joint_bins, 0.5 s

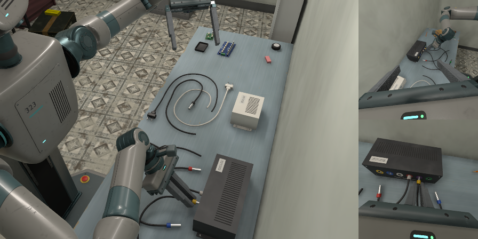R joints 84 20 -95 128 -137 100 107, 569 -22 839, 63 0 -77, 0 -100 0, 13. L joints 26 82 14 122 -56 77 -16, 454 351 1130, 41 -68 -60, -85 -52 0, 128. Torso joints 590. Base. Camera 701 -464 1684, -24 64 -73, 94 35 0

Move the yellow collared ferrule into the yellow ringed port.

149 119 117 142 146 130 156 0 129 129 127 127 129 127 127 255 127 128 128 128
